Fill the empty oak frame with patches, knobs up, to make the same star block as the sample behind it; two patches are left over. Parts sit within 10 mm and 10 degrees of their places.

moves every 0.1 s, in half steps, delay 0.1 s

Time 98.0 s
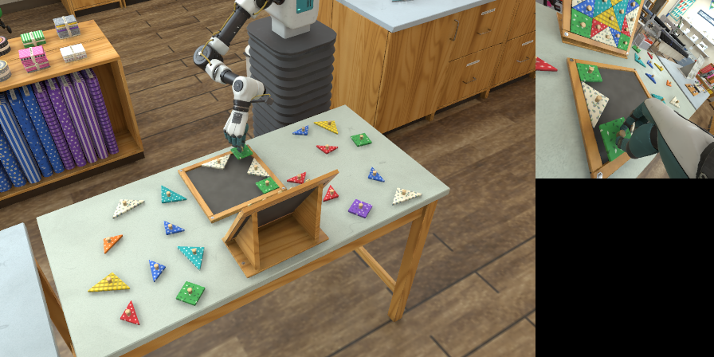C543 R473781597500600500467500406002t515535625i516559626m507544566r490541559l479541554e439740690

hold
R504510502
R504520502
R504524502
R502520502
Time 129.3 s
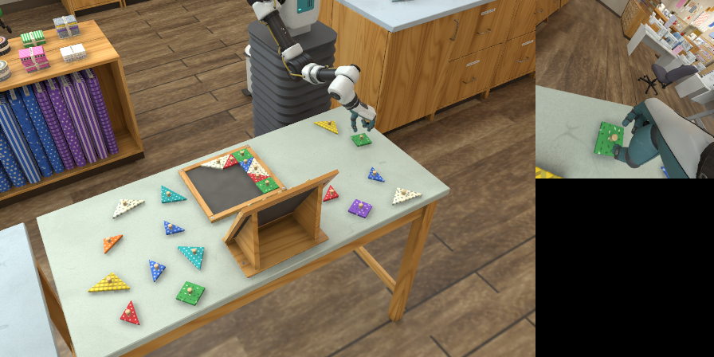C543 R589781622500600500600500504022t515521624i515573625m506543574r490540566l479539559e532750687

R502536502
R500528502t500503500i500495500
R500518504t500503500i500495500
R500510504i500495500
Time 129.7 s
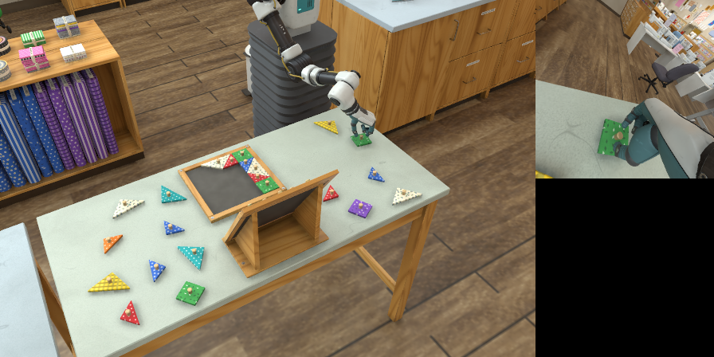C543 R590788622500600500600500504016t516525624i516568625m506543574r490540566l479539559e531751687

Rt500503500i500495500
Rt499503500i500495500
R500498502t499503500i500495500
Rt499504500i500494500
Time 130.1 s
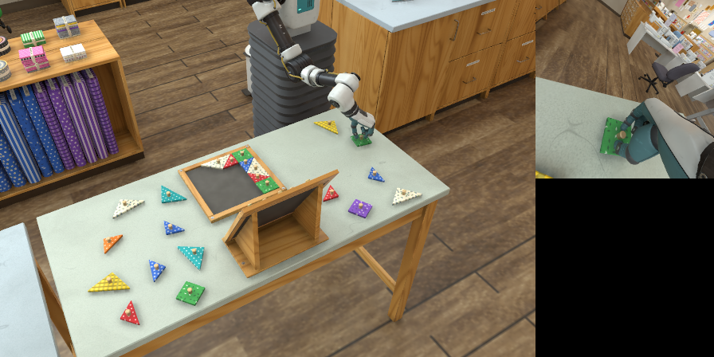C543 R590790622500600500600500504009t515528624i516561626m506543574r490540566l479539559e531751688

Rt500504500i500494500
Ri501494500
Rt501500500i500497499
Rt500505499i501493498m500500498r500500498l500500499
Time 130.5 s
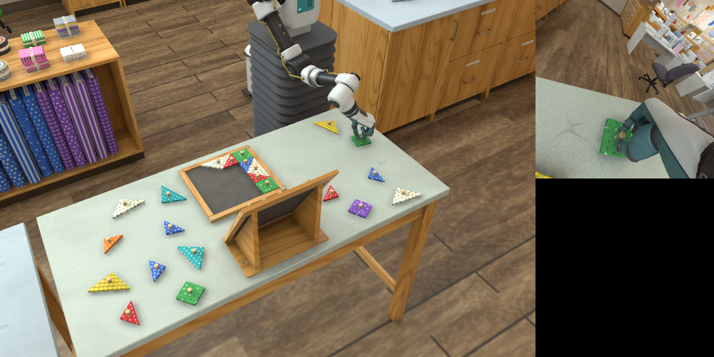C543 R590790622500600500600500504004t515531624i516557626m506543574r490540566l479539559e531751688

Rt501506498i501494497m501500497r500500497l501500497
Rt500508498i501493498
Rm500500497r500500497
Rt500506499m500500497r500500497l500500498
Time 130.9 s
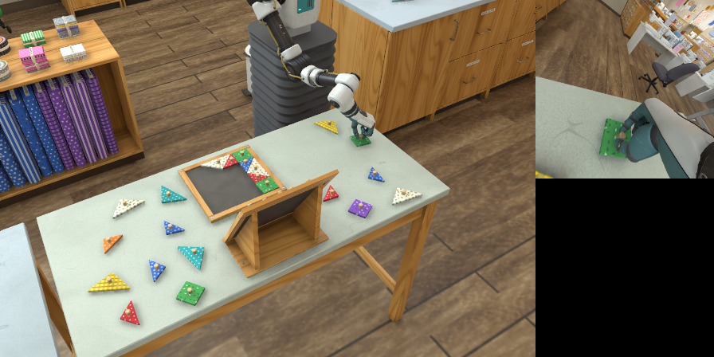C543 R590790622500600500600500504003t515531624i516555626m506543572r490540564l479539557e531751687

R500492502m500500497
R500484502
R500468502m500501498r500501498l500501498
R496454504498500498500
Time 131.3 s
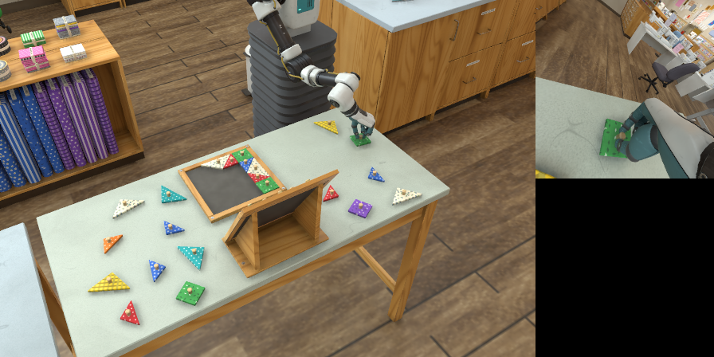C543 R590789622500600500600500504003t515531624i516555626m506543568r490540561l479539555e531751687

R472442504498498498500
R442438506500496500500
R414450504500494502500
R398468505500492500500
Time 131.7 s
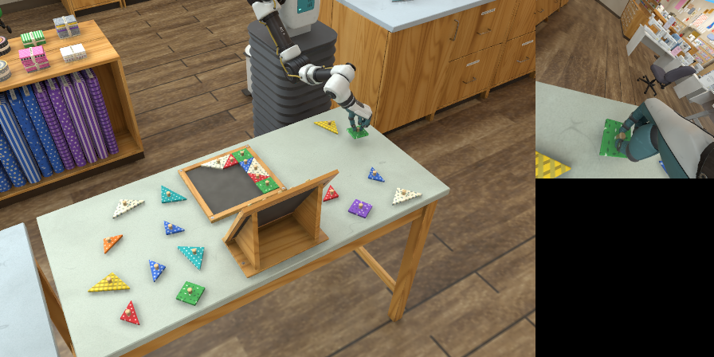C543 R584778622500600499600500505004t515531624i516555626m506544567r490541559l478540554e528752687

R388484506502490500500t501507498m500500499r500501499
R388490506502490500500
R386494506500490500500
R388498508500490500500
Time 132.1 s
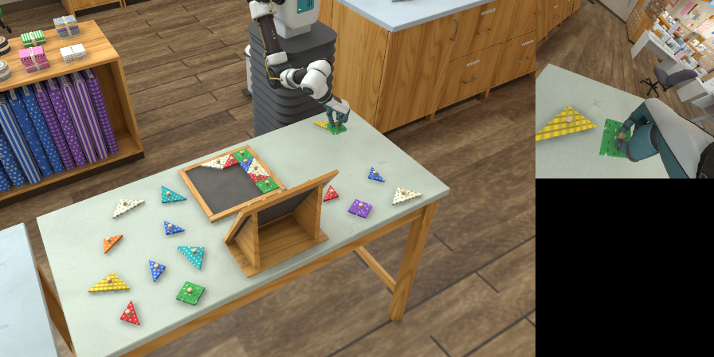C543 R562774622500600499599500511003t515531624i516555626m506544566r490541559l478540553e509757683

R386502506502490502500
R388504506502492502500
R396506505500492500500
R406508506500492500500
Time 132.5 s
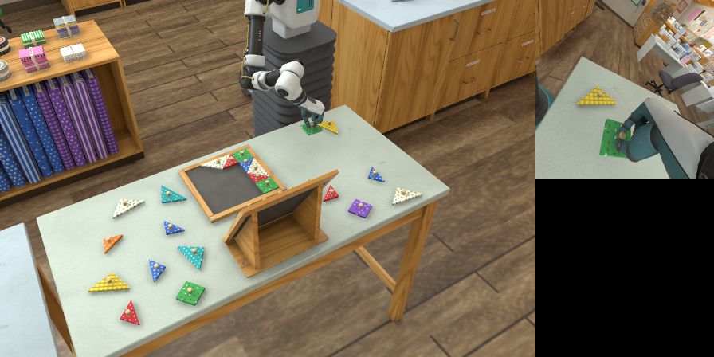C543 R538775622500600500598500518003t515532624i516555626m506544566r490541559l478540553e480756680

R428506505500494500500
R448502504500496500500
R474500502
hold
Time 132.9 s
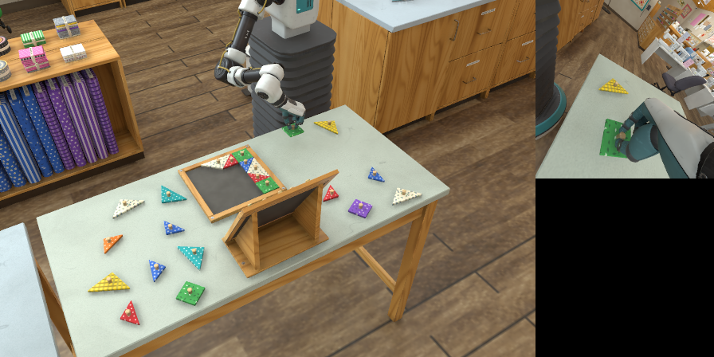C543 R522777623500600499598500522003t515532624i516555626m506544566r490541559l478540553e459748680

hold
R502498502
hold
R500496502 B500499500
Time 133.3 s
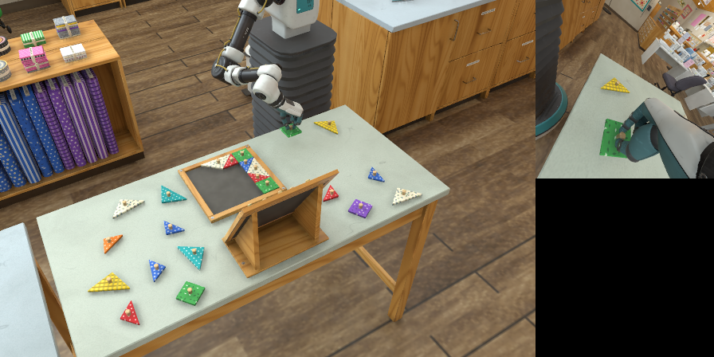C543 R521777623500600499598500522003t515532624i516555626m506544566r490541559l478540553e457747680

B500496500
B500491500
B499485500
B499479500
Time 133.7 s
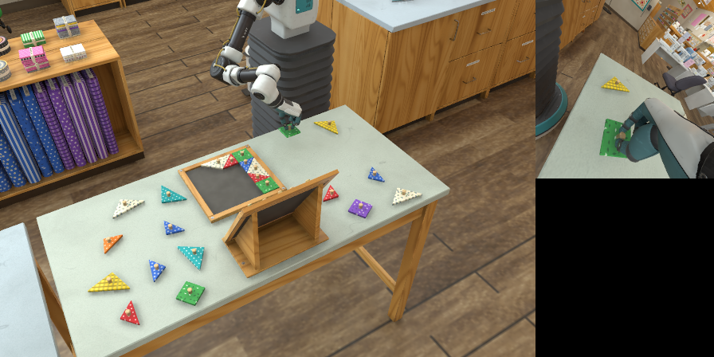C543 R519777622500600499598500522003t515532624i516555626m506544566r490541559l478540553e455747679

B499474500
B499470500
B498466500
B498462500
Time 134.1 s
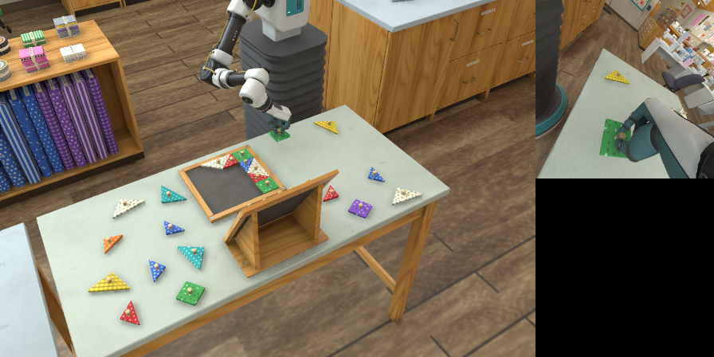C543 R508777616500600499598500522003t515532624i516555626m506544566r490541559l478540553e446747674

B498459500
B498457499
B498454499
B498452500
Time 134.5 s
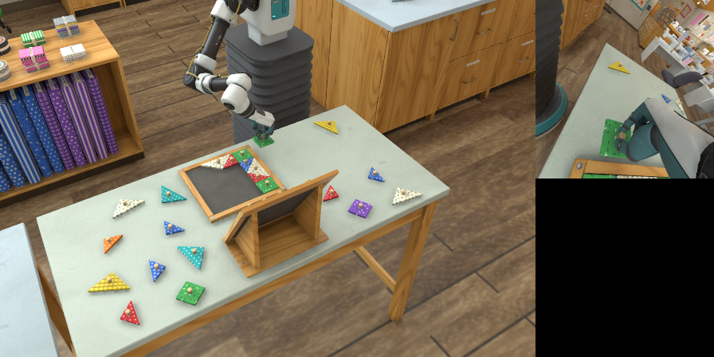C543 R492777607500600499598500522003t515532624i516555626m506544566r490541559l478540553e430747665

B498451500
B498451500
B498450500
B498451500
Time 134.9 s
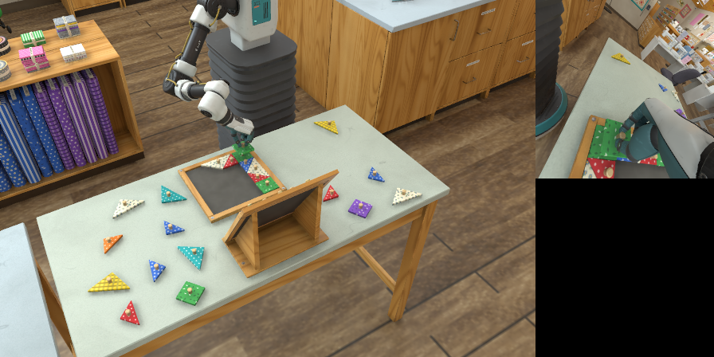C543 R473777596500600499598500522003t515532624i516555626m506544566r490541559l478540553e412747655

B498452500
B498454500
Rt502506499 B498456500
B499459500
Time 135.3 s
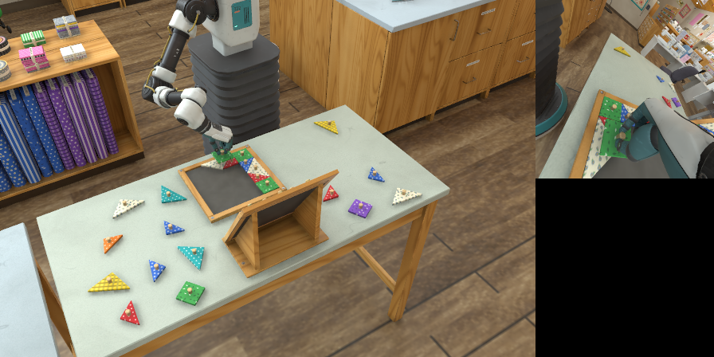C543 R455777586500600500598500522003t515532624i516555626m506544566r490541559l478540553e394747644

B499463500
B499467500
B498470500
B499475500
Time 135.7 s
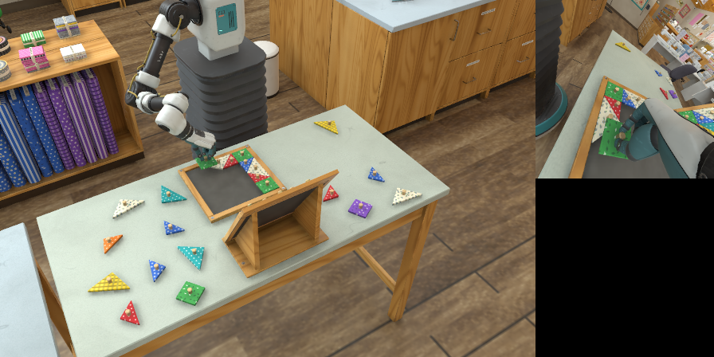C543 R441777578500600500598500522004t516531625i516555626m506544566r490541559l478540553e379747636

B499479500
B499485500
B499490500
hold
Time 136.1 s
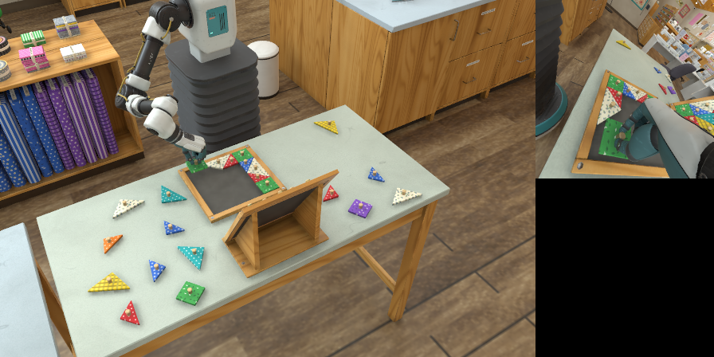C543 R434777574500600500598500522004t516531625i516555626m506544566r490541559l478540553e371747631

hold
hold
hold
hold
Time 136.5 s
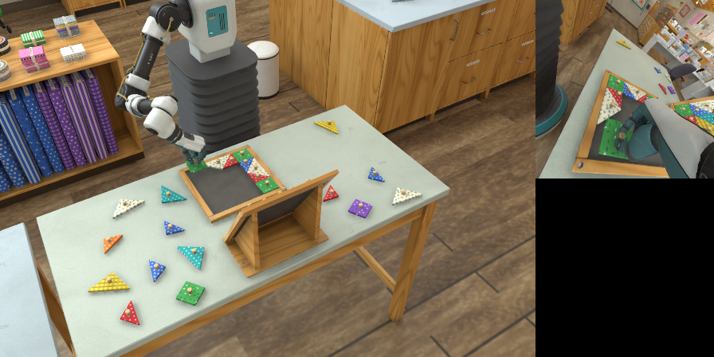C543 R434777574500600499598500522004t516531625i516555626m506544566r490541559l478540553e370747631

R500504500500496500500
R504510500500494500500
R506518500500494500500
R504526500500496500500
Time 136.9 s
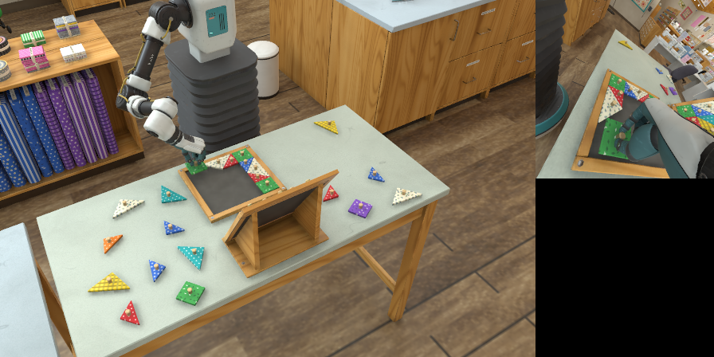C543 R434779573500600499597500525004t516531625i516555626m506544566r490541559l478540553e372748631

R502528502
R500526502
R500520502t500507498i501494498
R500518502
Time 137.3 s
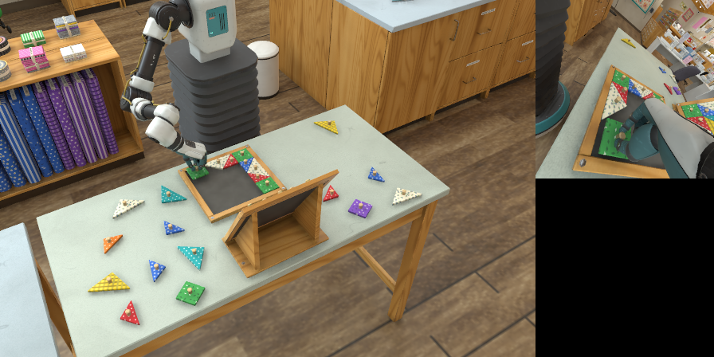C543 R434785573500600500597500526004t516531625i516555626m506544566r490541559l478540553e374750632

R500512502
R498508504
R493502509
R489500511
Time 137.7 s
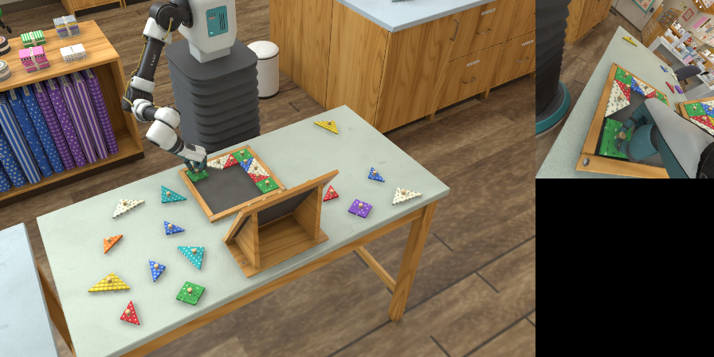C543 R433788574500600500597500526003t515532624i516556626m506544566r490541559l478540553e375751633

hold
R498498504
hold
hold
Rt500503499i500497499
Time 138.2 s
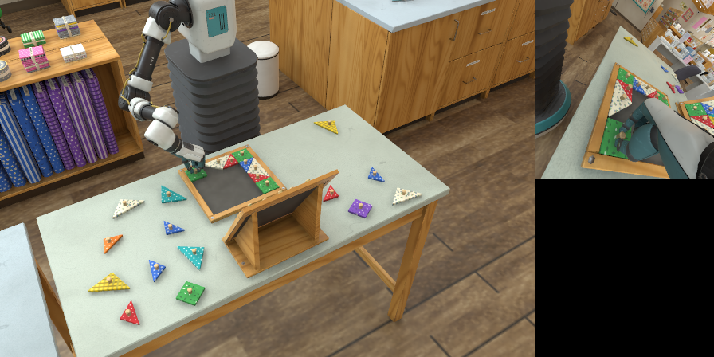C543 R432788575500600500597500526004t515531624i516556626m506544566r490541559l478540553e372751634

R500496502t500501500i500501500
Rt500498500i500502500
R500494502t500496500i499504500
R502488502t500489500i499513499m500500502r500500502l500500502
R502480502t500488500i499517499m500501503r500499504l500499504
R498466500t500494500i499512499m500501504r500499504
R490456495500504500500i500505500m500500502r500499505l501499504
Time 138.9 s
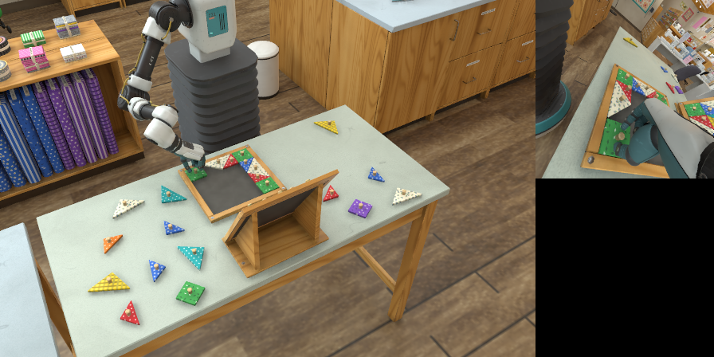C543 R432786575500600500597500526019t515522624i515568626m507544568r490541561l478540555e371750634

R464456478500514500500m500500502r500500502l501500502
R437462462500524500500m500500502r500500502
R418472449500530500500r500500501l500500501
R412482446500532500500m500500502
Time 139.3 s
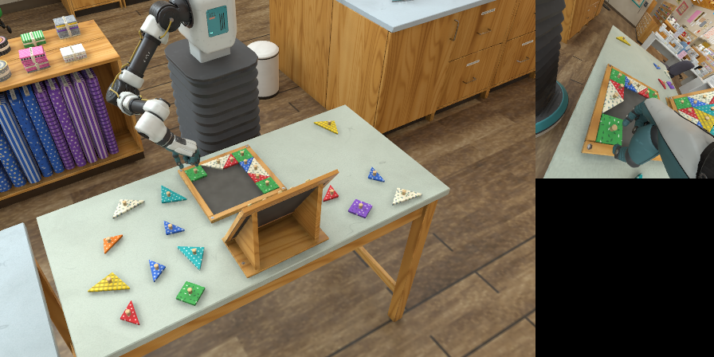C543 R425778570500600500599500517023t515521624i515573625m507545571r490540565l479539559e361740631

R408488442500534500500r500500501
R408490442500536500500
R410494444500534500500m500499501
R410500444498534500500
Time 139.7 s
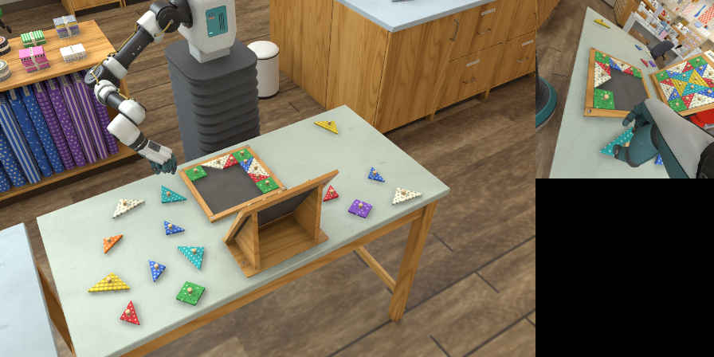C543 R406776558500600500600500493023t515521624i515573626m507545573r490540566l479539560e349724629

R408502444498534500500
R410506446500534500500m500500501
R416508448500532502500
R429512455500528502500
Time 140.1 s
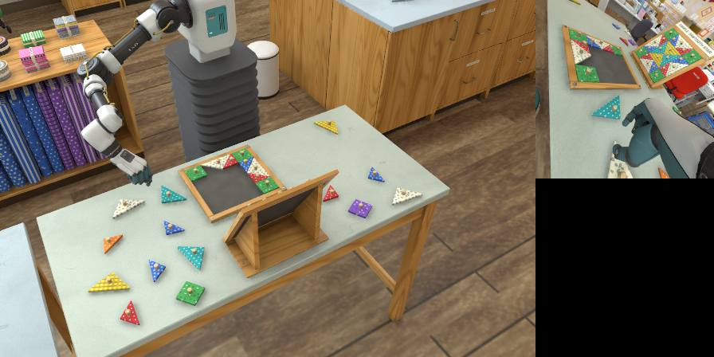C543 R387777545501600500595499469023t515521624i515573626m507544574r490540566l479539560e346718628

R448516467498520502500
R467518480498514500500
R485510493
hold
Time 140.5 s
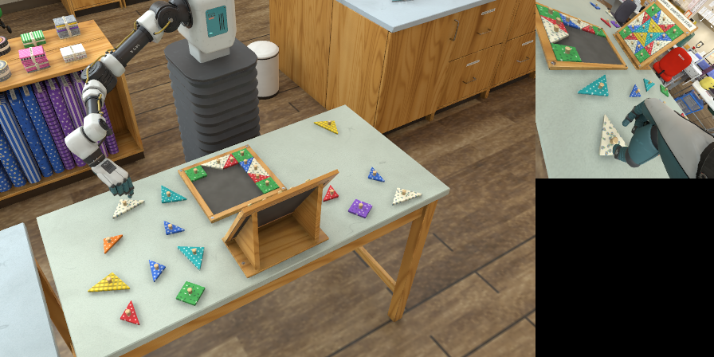C543 R375780537500600500589500454023t515521624i515573626m507544574r490540566l479539560e349721626

R500496502500500502500
R500496502
hold
hold
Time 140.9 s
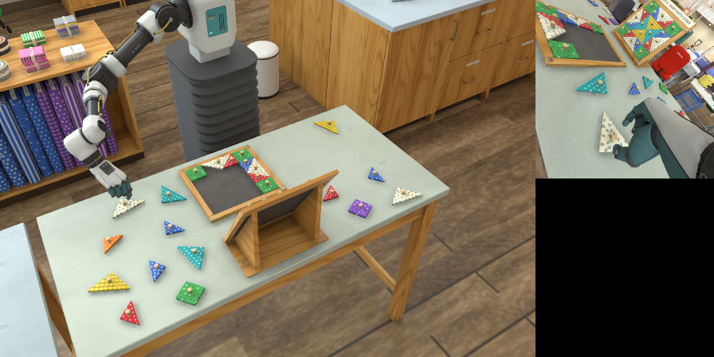C543 R374781537500600500588500453023t515521624i515573626m507544574r490540566l479539560e350722625

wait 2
R502494504
hold
R502494502
hold
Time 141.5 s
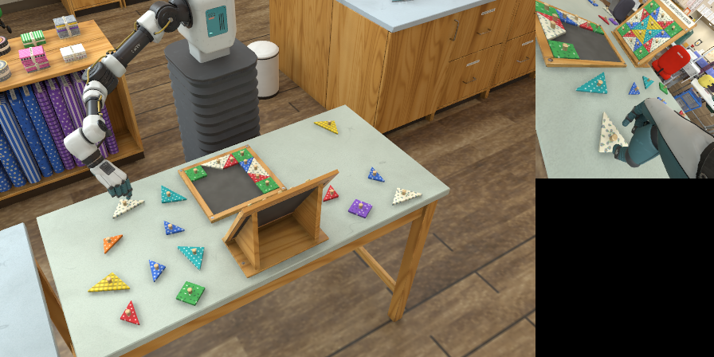C543 R374781537500600500588500453023t515521624i515573626m507544574r490540566l479539560e350722625

hold
hold
R504516502t500505500i500495500
R504532502
R504538502t500505500i500494500
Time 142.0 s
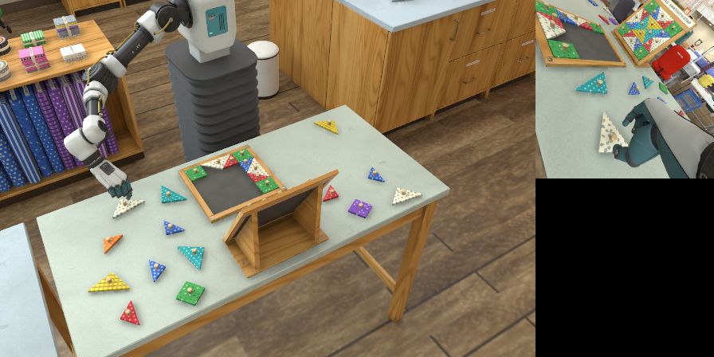C543 R374782537500600500588500453021t515522624i515572626m507544574r490540566l479539560e351723625

R502528502t500504500i500494500
R502518502t500504500i500494500
R500510502t500504500i500494500
Rt500504500i501494500
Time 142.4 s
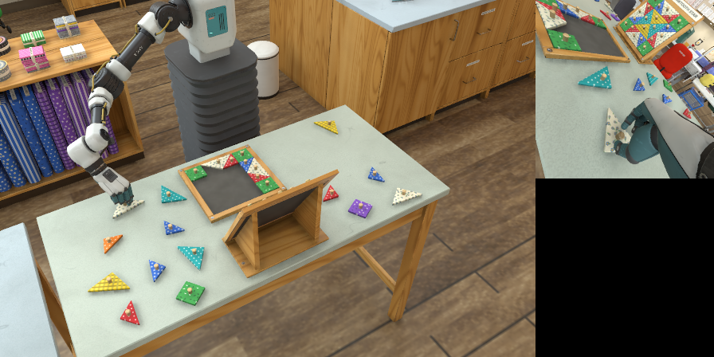C543 R374789536500600500588500453012t515528624i515564626m507544574r490540566l479539560e354727624

Rt500504500i501494500
Rt500504500i501494500
Rt500505500i501494500
Rt500502499i500497499
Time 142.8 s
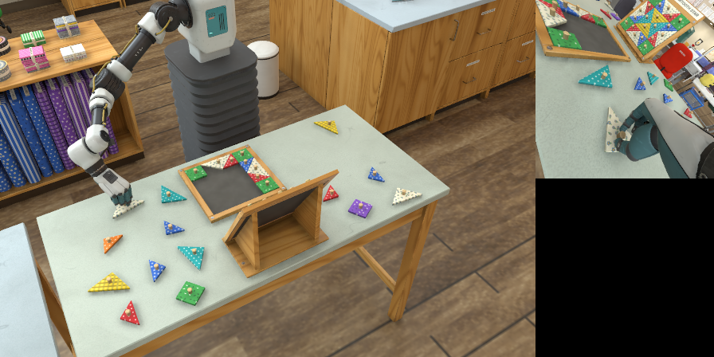C543 R374790536500600500588500453004t515532625i516558626m507544574r490540566l479539560e355728624

R502494504t500506498i501493497m500500498r500500498l500500498
R502488504m500500497r500500497l501500497
R502474502500502500500t501508498i501493498m500500497
R502458502m500500497r500500497l501501497
